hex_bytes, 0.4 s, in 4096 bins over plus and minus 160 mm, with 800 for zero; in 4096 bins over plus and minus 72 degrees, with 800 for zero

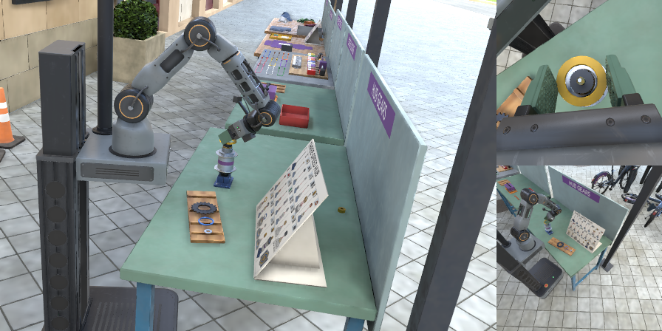R -4 586 1708, -66 64 40, 51 0 86, 59. Base. Camera 1617, 4 37 93, 99 -11 0

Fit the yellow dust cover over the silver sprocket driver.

7318008B27F77FD7F76C0800800800
